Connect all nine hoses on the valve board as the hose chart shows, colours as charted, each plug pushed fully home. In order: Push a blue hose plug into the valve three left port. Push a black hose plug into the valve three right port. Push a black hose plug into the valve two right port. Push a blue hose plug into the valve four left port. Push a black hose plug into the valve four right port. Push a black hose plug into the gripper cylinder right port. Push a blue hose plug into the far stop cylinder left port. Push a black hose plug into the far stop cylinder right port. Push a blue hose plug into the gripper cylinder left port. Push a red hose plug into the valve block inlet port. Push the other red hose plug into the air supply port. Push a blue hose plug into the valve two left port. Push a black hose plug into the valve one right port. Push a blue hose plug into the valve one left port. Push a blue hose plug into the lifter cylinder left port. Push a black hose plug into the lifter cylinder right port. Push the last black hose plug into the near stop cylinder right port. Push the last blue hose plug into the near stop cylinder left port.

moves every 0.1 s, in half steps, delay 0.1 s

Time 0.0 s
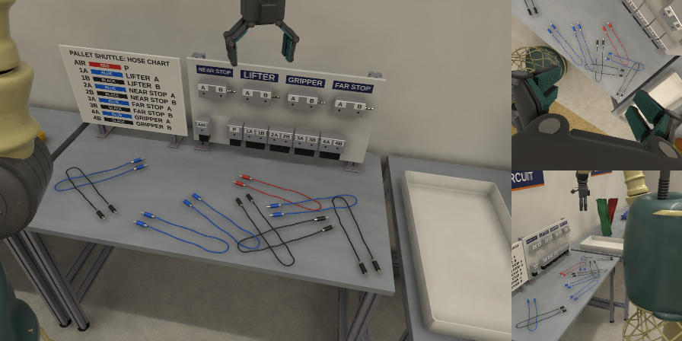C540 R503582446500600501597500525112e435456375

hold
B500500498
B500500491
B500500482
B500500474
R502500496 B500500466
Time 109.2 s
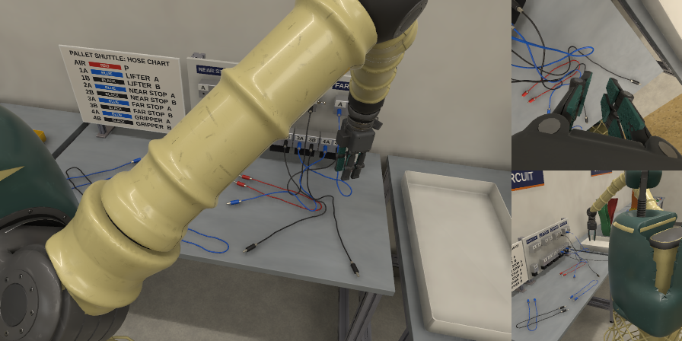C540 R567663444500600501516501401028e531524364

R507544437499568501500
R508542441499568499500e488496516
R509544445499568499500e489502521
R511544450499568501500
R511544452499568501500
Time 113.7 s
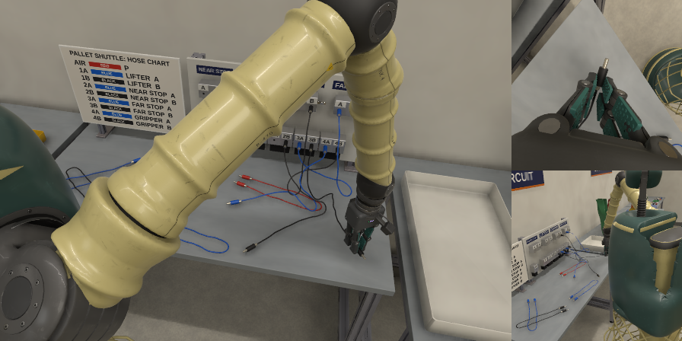C540 R574696419500600500413500451012e531534378

R503452554500432500500e510488472
R503452554500432500500e511492474
R502454555500430500500e512494475
R501454554500430500500e514496474
R503452554501432499500e517500474
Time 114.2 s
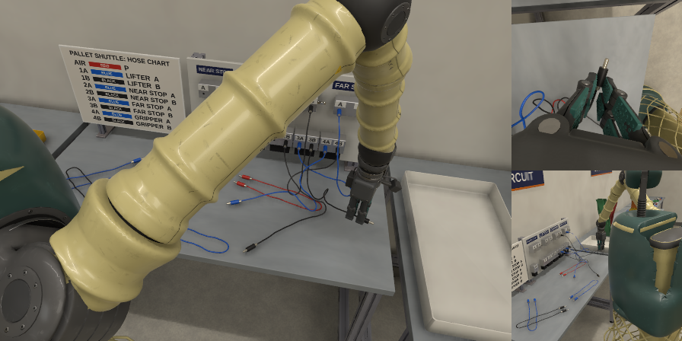C540 R575683433500600500462500408012e534531371

R503452554501432499500
R502452552500430500500
R503452554500430500500
R503452554500432500500
R502452552500432500500e522516483
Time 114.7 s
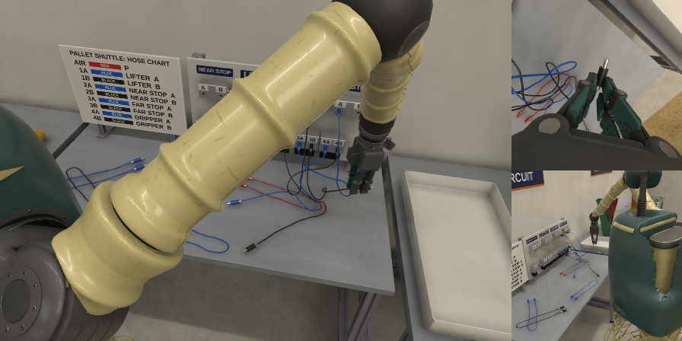C540 R576670448500600500527500404012e538533366

R502452552500432500500
R503454551503432500500
R503454554503430500500
R503452554500430500500
R502454552499434499500
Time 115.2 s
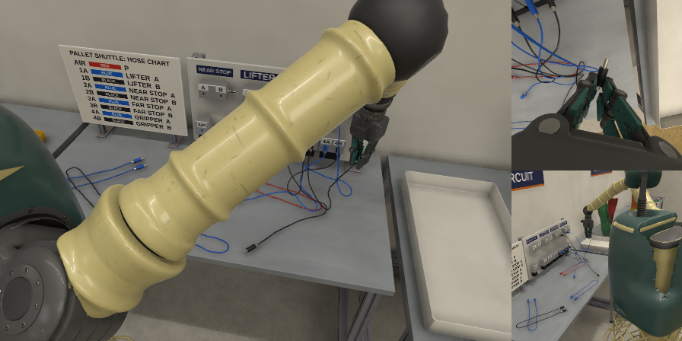C540 R577657463500600501581500441012e543539365

R502462552501442499500e508524512
R505468553501454499500e506528519
R508478553500470500500
R506488557500482500500
R507498558
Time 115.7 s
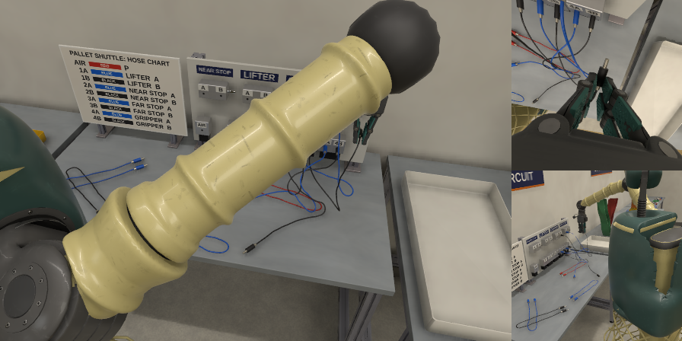C540 R579648477500600500598500481012e543546373

R508500553
R507500543
R504498529
hold
hold
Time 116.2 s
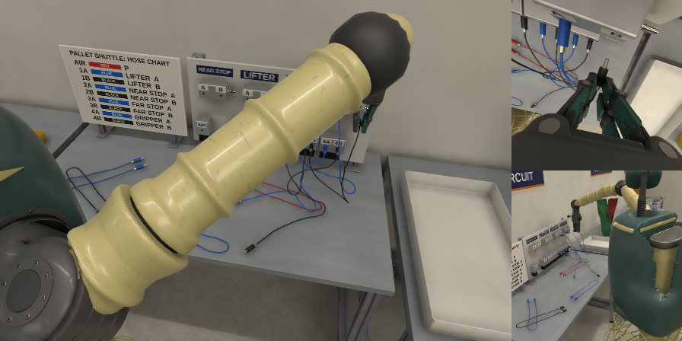C540 R581648489500600500598500483012e540552381

hold
hold
hold
hold
hold
